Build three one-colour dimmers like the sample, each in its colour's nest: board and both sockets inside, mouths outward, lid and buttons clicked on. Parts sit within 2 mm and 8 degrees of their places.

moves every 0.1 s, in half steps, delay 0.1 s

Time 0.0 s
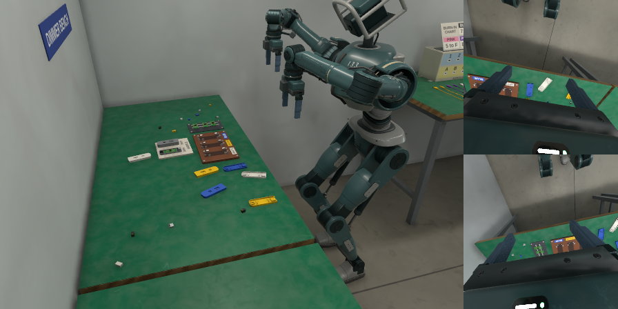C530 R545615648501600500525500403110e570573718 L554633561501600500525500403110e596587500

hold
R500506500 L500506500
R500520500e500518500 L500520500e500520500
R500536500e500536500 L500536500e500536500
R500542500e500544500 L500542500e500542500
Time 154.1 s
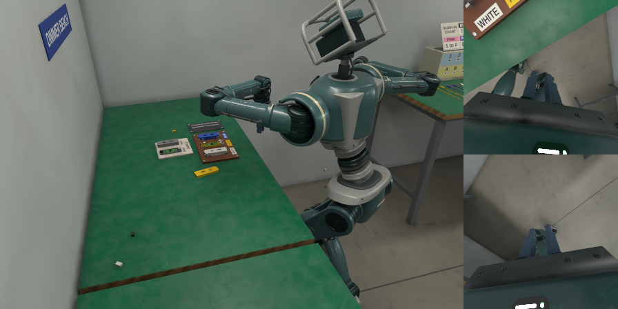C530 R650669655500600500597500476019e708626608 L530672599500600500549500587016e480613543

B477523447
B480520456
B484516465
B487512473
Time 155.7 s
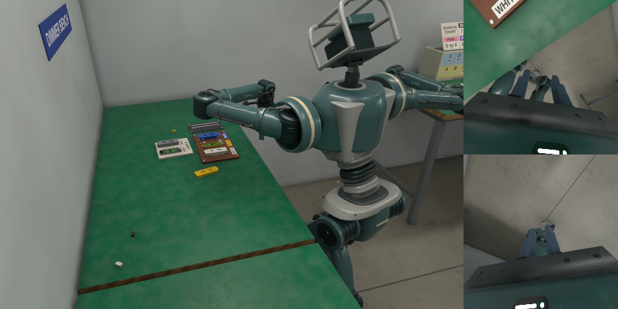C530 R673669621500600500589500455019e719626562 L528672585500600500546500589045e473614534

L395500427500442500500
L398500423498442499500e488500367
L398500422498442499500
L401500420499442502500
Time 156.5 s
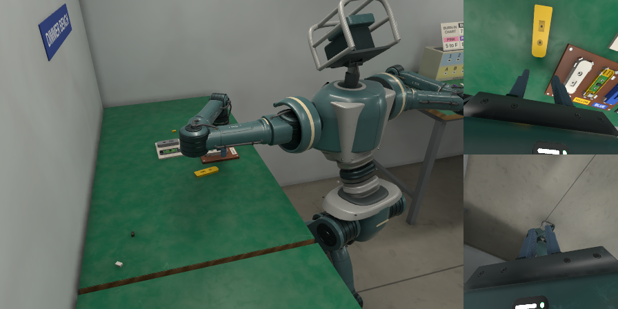C530 R673669621500600500589500455019e719626562 L483672550501600500460500592045e471618476

L415502406499442502500
L417500402498444501500
L419500401498444499500e550510438
L422500397500442500500e548512445
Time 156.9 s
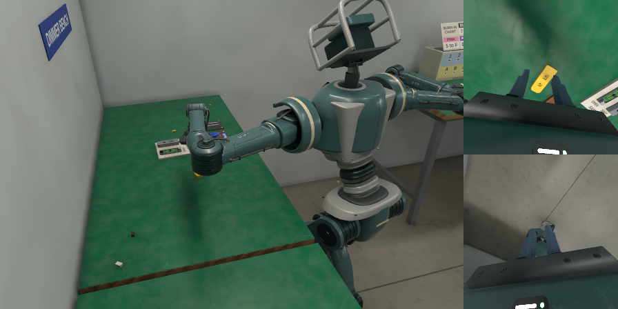C530 R673669621500600500589500455019e719626562 L464672530500600500424500565045e482620457

L427500397500442500500e546510451
L430500393500442500500e541512462
L433500390499442502500
L435502389499442502500
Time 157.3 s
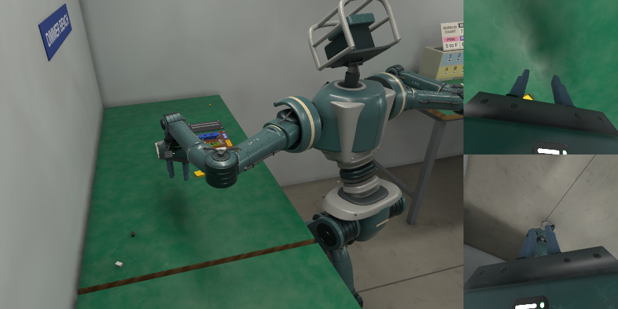C530 R673669621500600500589500455019e719626562 L448672507501600501404501527045e492622446

L440500388498442499500
L444500387498442499500e516504488
L449500385500442500500e514504489
L451500383499442502500e511502493
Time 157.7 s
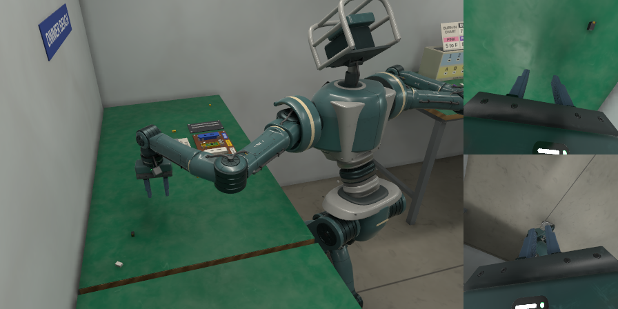C530 R673669621500600500589500455019e719625562 L434672481501600500402501482045e497623441

L456500382499442502500e501498498
L458500381500444500500e494500505
L461500378498442499500
L467504381498444499500
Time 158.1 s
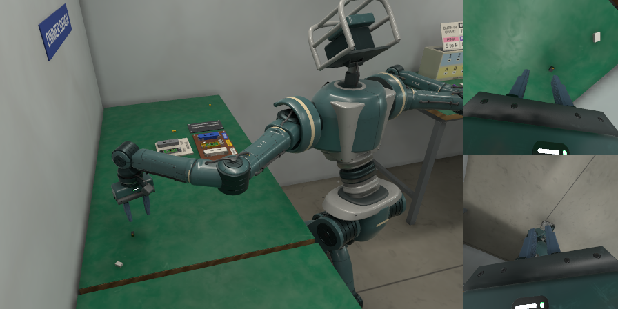C530 R673669621500600500589500455019e719626562 L425672455501600501419501441045e498623441

L472516391499448502500
L476530405499452502500
L481536432498460499500
L487538461498472501500
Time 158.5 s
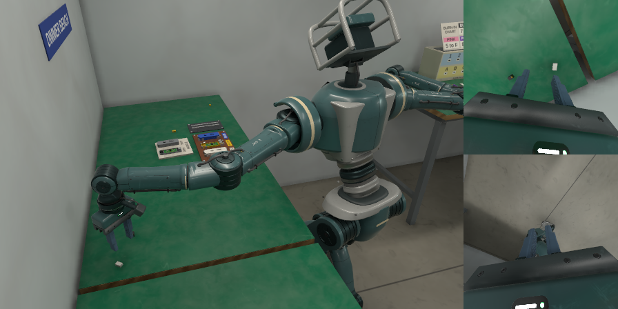C530 R673669621500600500589500455019e719626562 L419676430500600501449501414045e492622446

L492526485498486501500
hold
hold
hold
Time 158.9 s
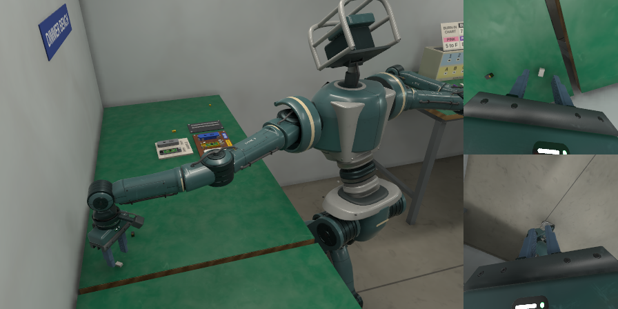C530 R673669621500600500589500455019e719626562 L417681425500600500462500408045e488623450

hold
hold
L500502500
hold
hold
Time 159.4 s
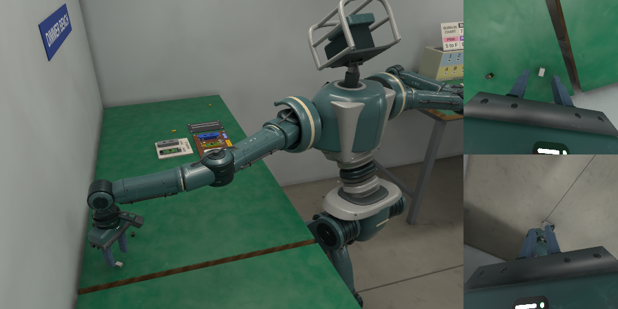C530 R673669621500600500589500455019e719626562 L417681425500600500461500408045e488623449

L500512500502500501476
L499522498
L497522497
L498516499
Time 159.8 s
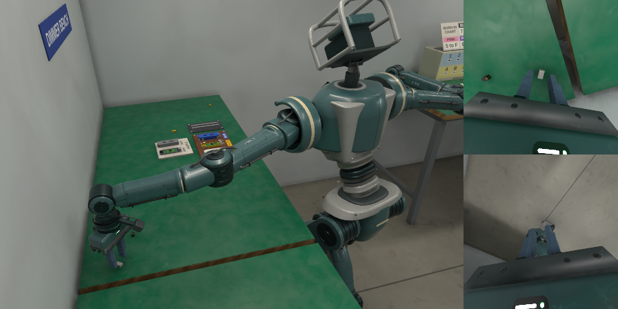C530 R673669621500600500589500455019e719626562 L417684424500600501461501408026e487623450

L500512500
L500508500
L500504500
hold
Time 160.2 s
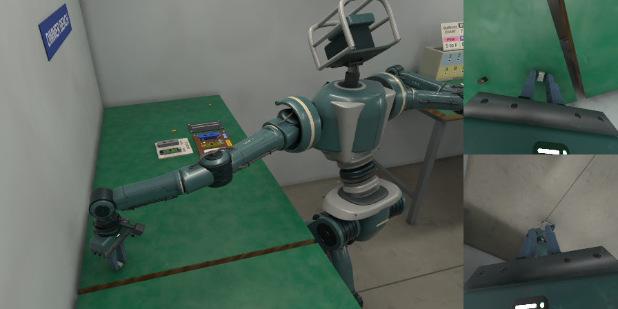C530 R673669621500600500589500455019e719626562 L417687424500600501461501408021e487624451

hold
L500500500500500500485
hold
hold
hold
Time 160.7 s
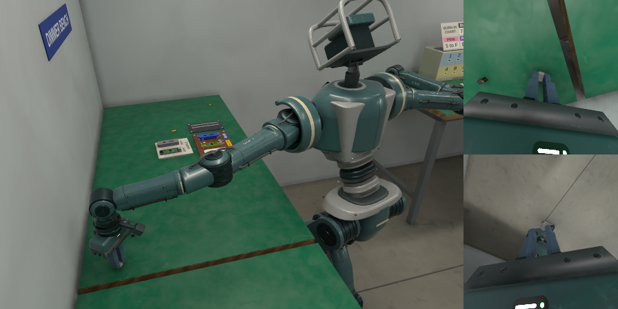C530 R673669621500600500589500455019e719626562 L417687424500600501461500408010e487624451

hold
L500500500500500500496
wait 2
L501482502500502500500
L503464509500504500500
L514454529500512500500e538494465
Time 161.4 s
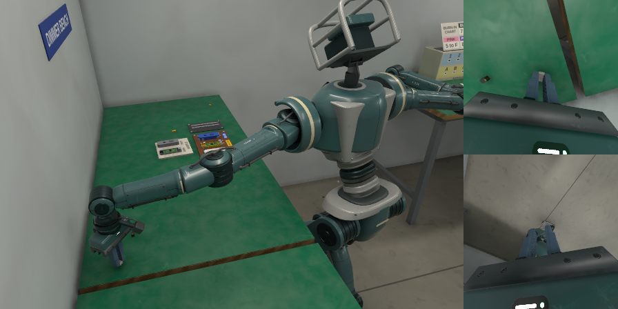C530 R672669621500600500589500455019e719626562 L417684425500600501460501408010e487624450

L524452551498522499500e549500456
L531456570500530500500
L540474591500540500500
L547492608500550500500
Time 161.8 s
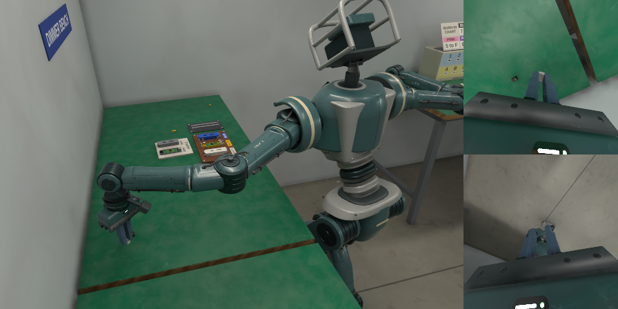C530 R673669621500600500589500455019e719626562 L423674437499600500444500417010e496623442

L550498617501554498500e529508481
L550500617502554499500e516510490
L551502615502554499500e510506495
L551502615501556498500e498500501
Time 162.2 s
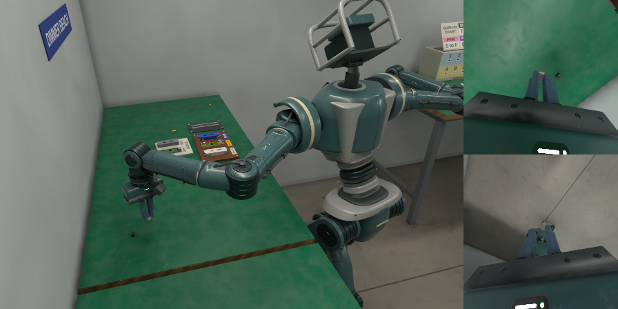C530 R673669621500600500589500455019e719626562 L434674463499600500416499446010e504624437

L550502619501556498500e487502509
L550502619501554498500
L550502619502554499500
L550504617502556499500
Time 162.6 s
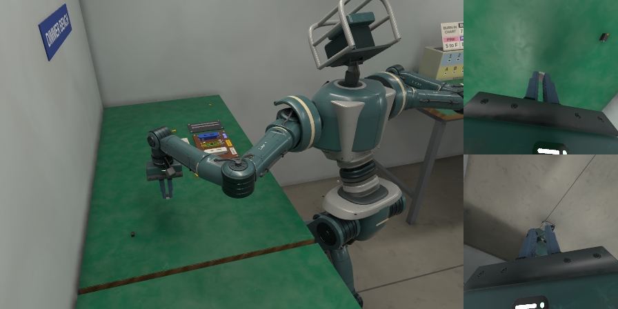C530 R673669621500600500589500455019e719625562 L445674488499600499401499484010e502624438

L549500615501554498500e452496536
L549500617500554500500e444500546
L550500619500554500500
L549500615501554498500
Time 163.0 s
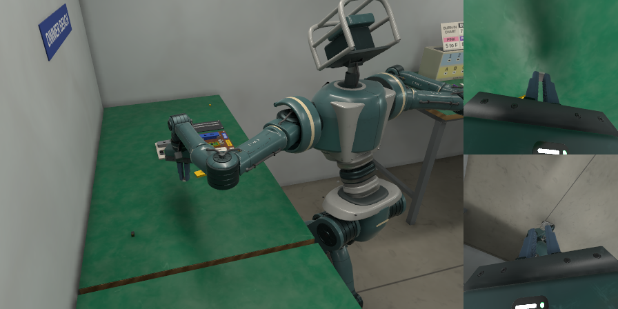C530 R673669621500600500589500455019e719626562 L456674514499600500403499526010e492622446

L549502615501554498500
L549500615502554501500
L550500617502554501500
L549500615500554500500
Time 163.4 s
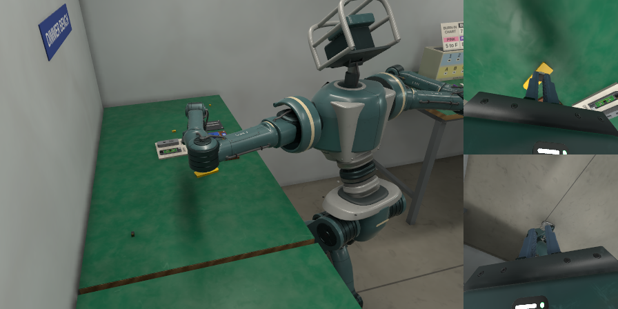C530 R673669621500600500589500455019e719626562 L467674539500600500422500563010e478619462

L547500614500554500500
L549500615501552498500e466486615
L548506610501550498500e476486616
L540510596502546501500e487490598
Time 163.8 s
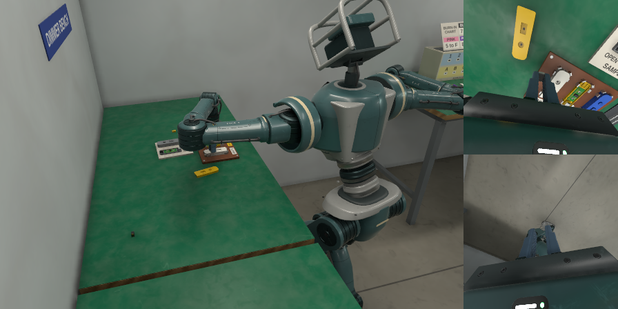C530 R673669621500600500589500455019e719626562 L478674565501600499453501588010e468617488

L528520567502534501500
L512518535502518501500
L504512514502508501500
hold
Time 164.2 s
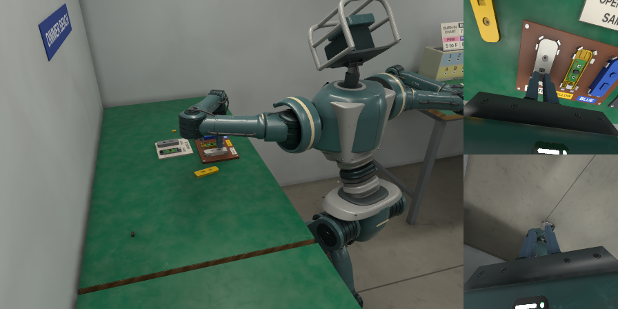C530 R673669621500600500589500455019e719626562 L483678577500600500474500597010e466616504

hold
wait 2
L497504497
L495510496
L496510499
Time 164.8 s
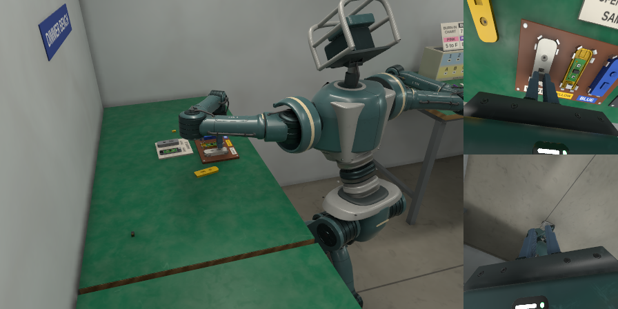C530 R673669621500600500589500455019e719626562 L483679577500600500474500597010e466616504

L498508499
L500506500
L500506500
L500506500
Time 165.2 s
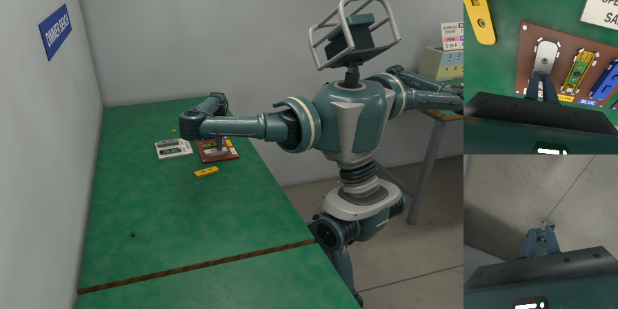C530 R673669621500600500589500455019e719626562 L482680577500600500474500597010e466617504

L500506500
L500508500
L500510500
hold
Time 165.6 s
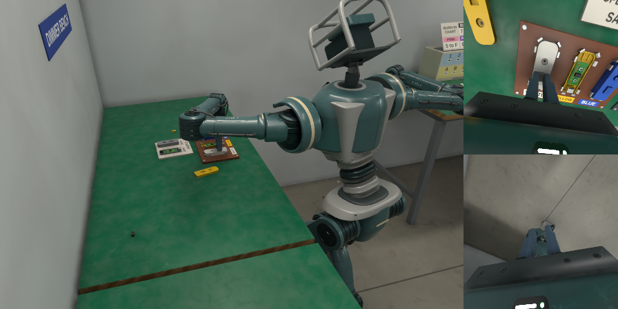C530 R673669621500600500589500455019e719626562 L482681577500600501474499597010e466617504

hold
L500504500
L500500500498500499510
L500500500498500499507
hold
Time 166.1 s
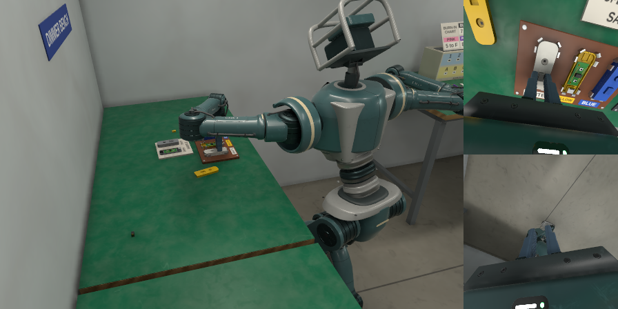C530 R673669621500600500589500455019e719626562 L482681577500600500474500597019e466617504

hold
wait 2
L499482498
L495464488500498500515
L476464453500492500500
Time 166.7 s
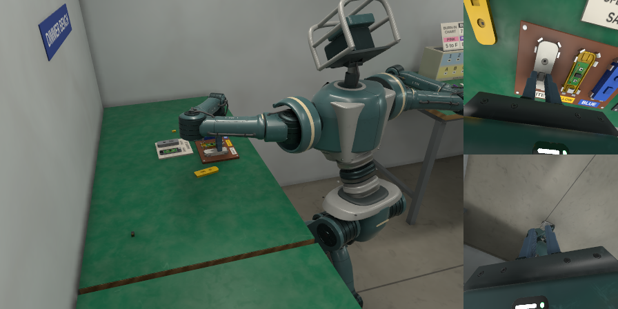C530 R673669621500600500589500455019e719626562 L482680577500600500474500597017e466617504

L458474417500482500500
L447486397500470500500
L445496392500462500500
L443500389500460500500
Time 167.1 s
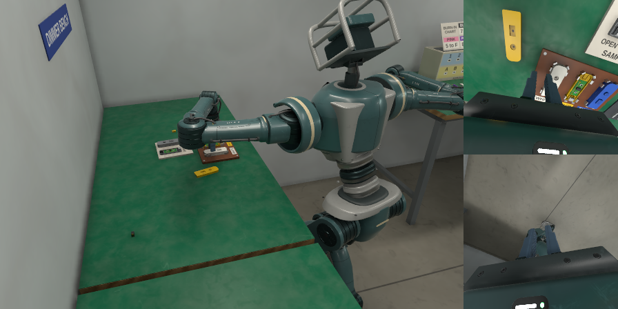C530 R673669621500600500589500455019e719626562 L474674561500600500461500592017e468617486

L444502387500460500500
L446502388500460500500
L445500390498460499500
L443500389498458499500
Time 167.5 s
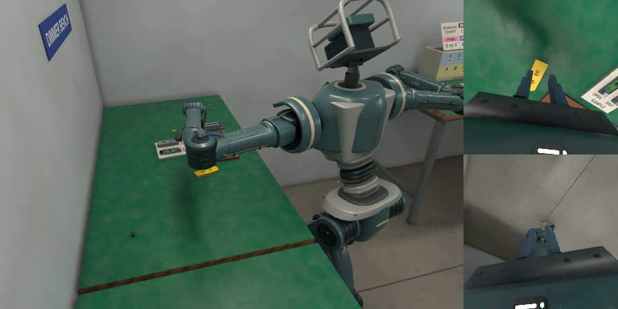C530 R673669621500600500589500455019e719626562 L462674536500600501435499576032e478619463

Re501500498 L445500392500458500500e552514438
L445500390500460500500e549514448
L443502389498460499500e544512457
L445502390498460499500e537508467
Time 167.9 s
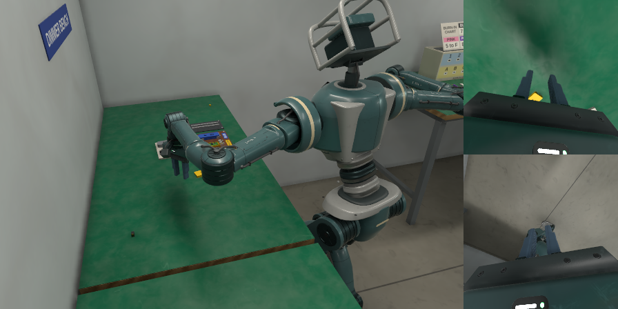C530 R673669621500600500589500455019e719626562 L449674512500600501414500552032e489622448

L443500389500460500500e533506472
L443500389499460502500e527504479
L445500392499460502500e516504488
L445500390500458500500
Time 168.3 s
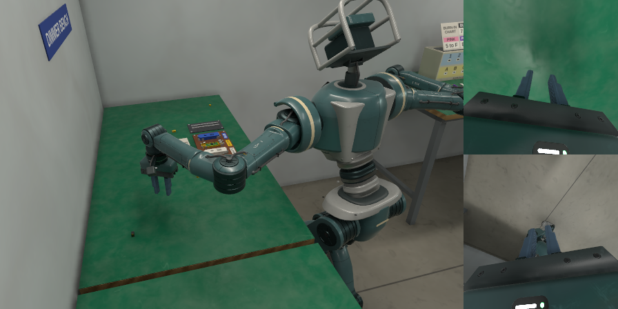C530 R673669621500600500589500455019e719626562 L437674487500600501403500523032e497623442

L445502392500458500500
L446512396498462501500
L449524405498464501500e479502515
L465532435500472500500
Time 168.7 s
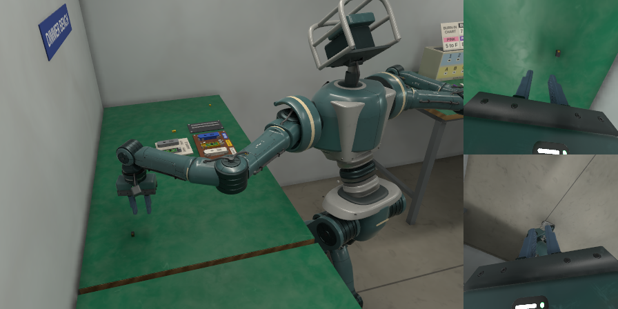C530 R673669621500600500589500455019e719626562 L425675463500600501400500492032e497623442

L481530467499482502500
L489518488498492501500
L496506499
hold
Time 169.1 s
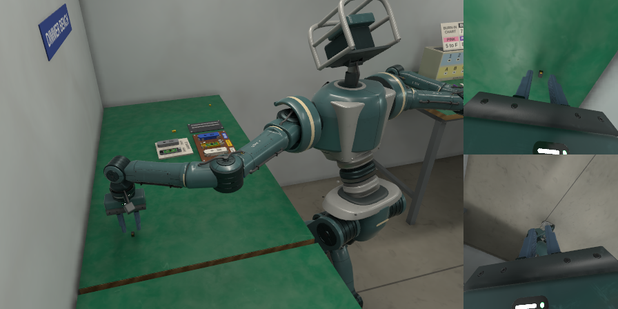C530 R673669621500600500589500455019e719626562 L420681453500600500403500477032e494623444

L500500500
L500502500500500500487
L499512502
L499522504
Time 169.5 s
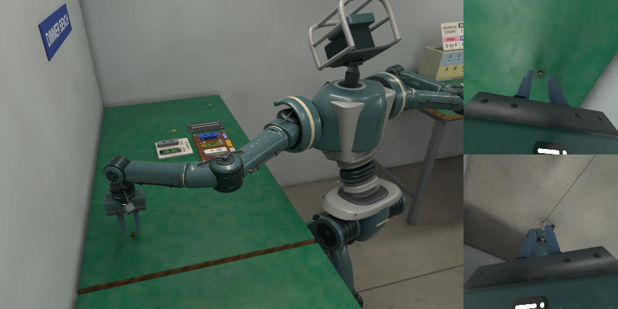C530 R673669621500600500589500455019e719626562 L420681453500600500403500477026e494623444

L499522502
L498518501
L500514500
L500510500
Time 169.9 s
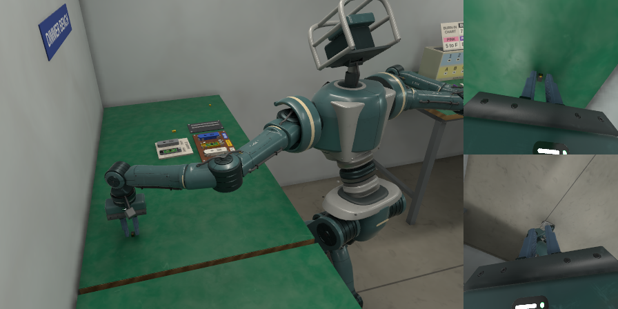C530 R673669621500600500589500455019e719626562 L419686453500600500403500477019e493624444

hold
hold
L499500502500500500481
hold
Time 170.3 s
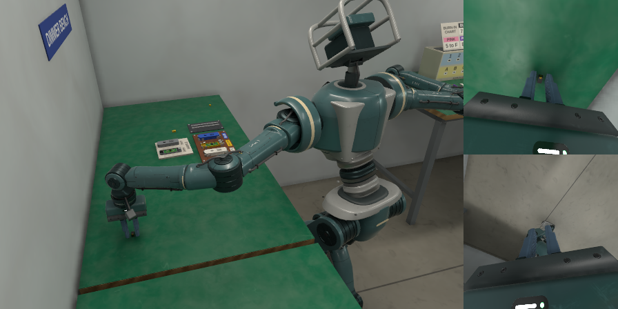C530 R673669621500600500589500455019e719626562 L420687453500600500403500477019e493624444

L500500500
hold
hold
hold
L501482502500502500500
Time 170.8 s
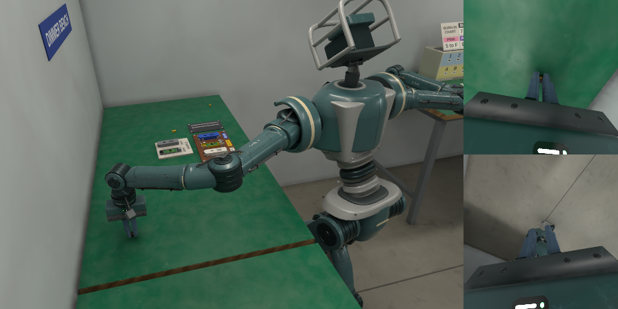C530 R673669621500600500589500455019e719626562 L419687453500600500403500477008e493624444

L504464507500508500500
L512450531499530502500e509500492
L518446558500554500500e508500494
L525460578500574500500e501498498
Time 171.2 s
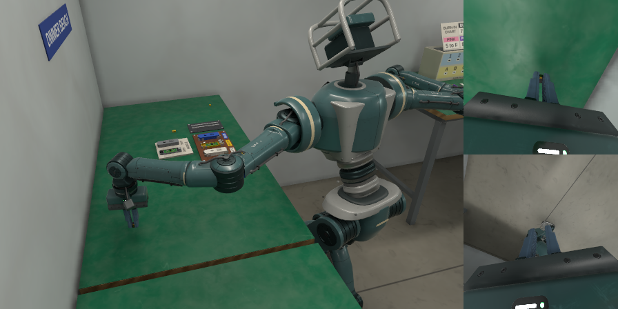C530 R673669621500600500589500455019e719626562 L421678458499600500400499493008e495623443

L529480590500588500500e500496500
L532494595500592500500e494498505
L531498597500592500500e489498509
L531500597500592500500e483498514
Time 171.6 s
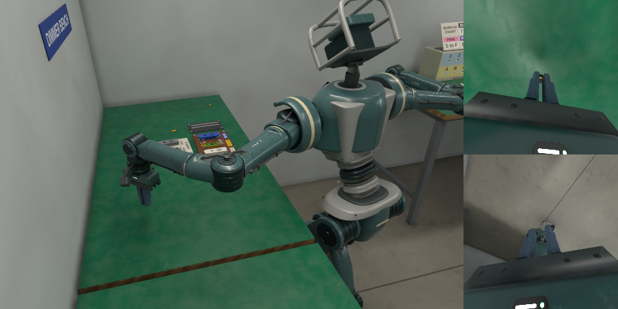C530 R673669621500600500589500455019e719626562 L428674478500600500417500556008e495623443

L531500597500594500500e480496517
L531500597500594500500e474496524
L531500597501594498500e471496529
L531500597501592498500
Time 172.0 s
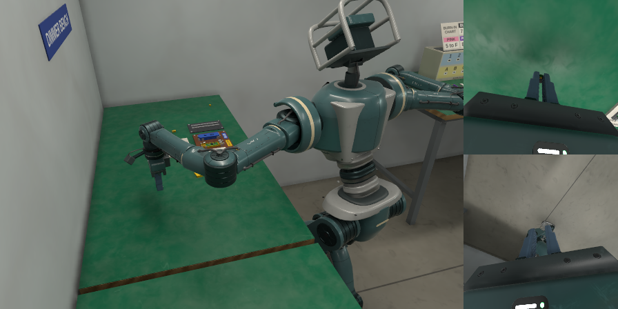C530 R673669621500600500589500455019e719626562 L435674500500600500476500597008e490622447

L532500595500592500500
L533500598502594501500
L531500597502594501500
L530500597500592500500
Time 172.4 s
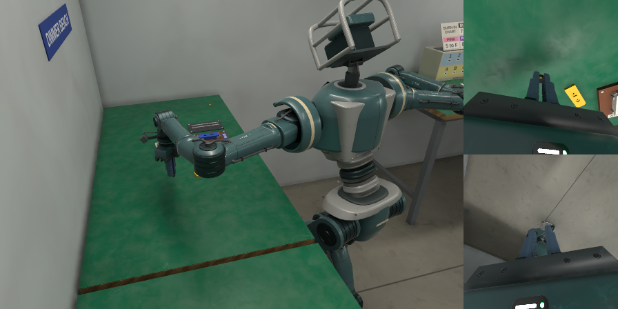C530 R673669621500600500589500455019e719626562 L442674521500600500545500589008e482620456

L531500599500594500500
L531498597500592500500
L534498596500594500500
L533500598502594501500
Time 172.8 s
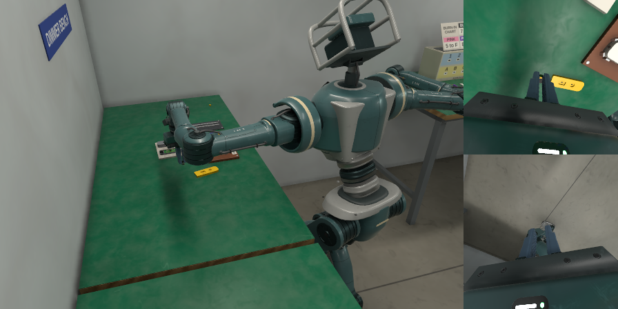C530 R673669621500600500589500455019e719626562 L449674543500600499593500538008e474618470

Re499500502 L531500597502594501500e474488580
L530500597500592500500
L530498597500592500500
L533500598500594500500
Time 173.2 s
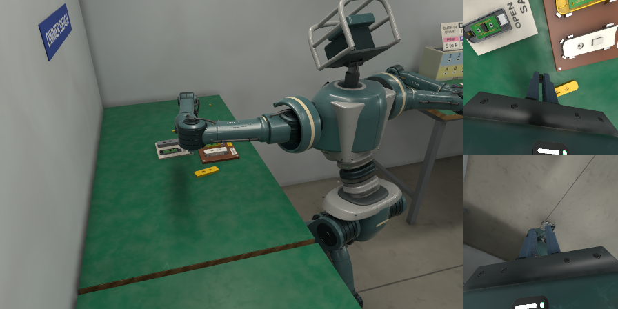C530 R673669621500600500589500455019e719626562 L456674564500600499595500468008e468616488

L533502598502594501500
L531508593502592501500
L529516586500586500500e506498585
L520522560500566500500
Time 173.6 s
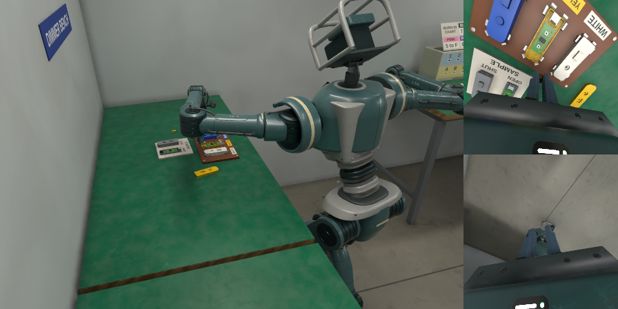C530 R673669621500600500589500455019e719626562 L463676585500600500550499414008e466617508

L511522533502540501500
L505514512502520501500
L501504504
hold
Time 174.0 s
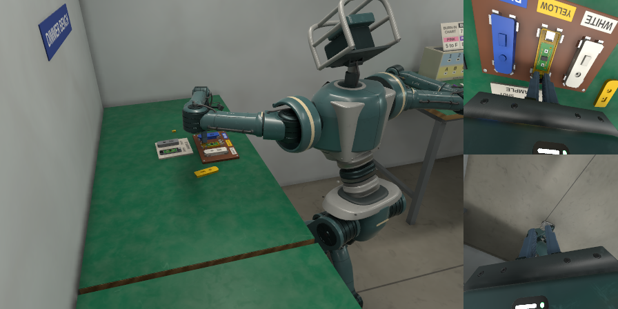C530 R673669621500600500589500455019e719626562 L466679592500600500525500403008e468617518

hold
L498506499
L498514499
L500516500
L500512500
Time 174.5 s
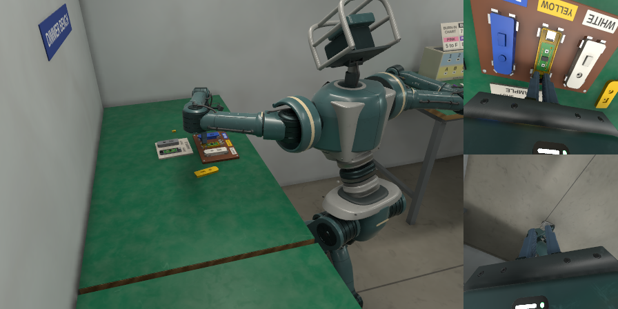C530 R673669621500600500589500455019e719626562 L466681592500600500526500403008e468618518

L500508500
L500506500
L500508500
L500508500
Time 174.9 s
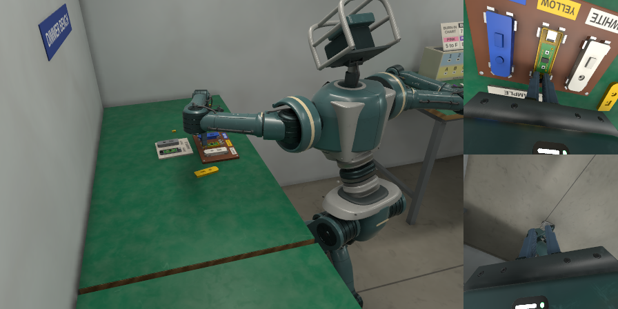C530 R673669621500600500589500455019e719626562 L466683592500600500526500403008e468619518

hold
hold
hold
L500500500500500500510
L500500500500500500505
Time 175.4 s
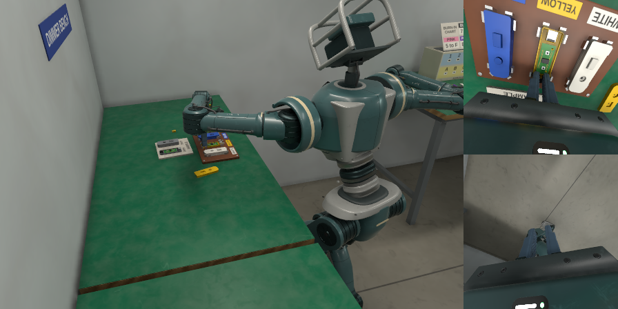C530 R673669621500600500589500455019e719626562 L466684592500600500526500403008e468619518

hold
hold
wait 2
L501482498
L501464490500500500540
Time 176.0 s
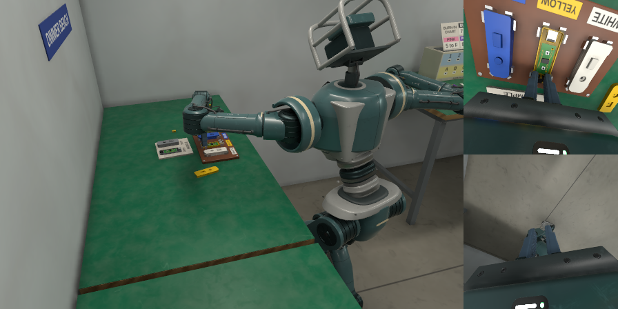C530 R673669621500600500589500455019e719626562 L466684592500600500526500403013e468619518

L504456459500498500540
L508458423500494500540
L511474399500490500532
L512490389500488500500
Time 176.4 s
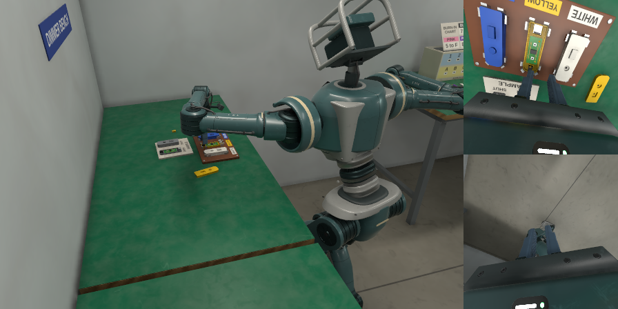C530 R673669621500600500589500455019e719626562 L467675583500600500528500404033e466616508

L513500387498486499500
L513504387498486499500
L514516391498486499500
L513530402499486498500
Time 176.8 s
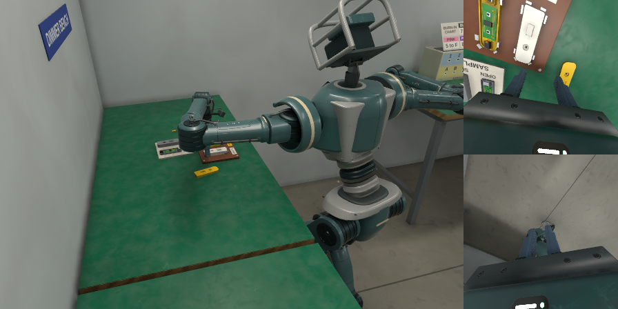C530 R673669621500600500589500455019e719626562 L469674559499600500537500407056e469617484

L507536433501490498500
L504534466500494500500
L502520486
hold
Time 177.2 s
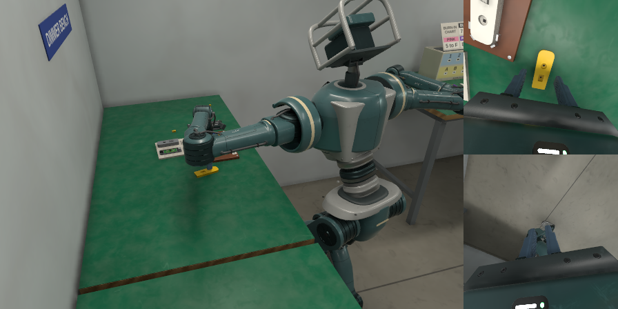C530 R673669621500600500589500455019e719626562 L471681543500600501544501410056e474619468

hold
hold
L500510500500500500488
L500520500
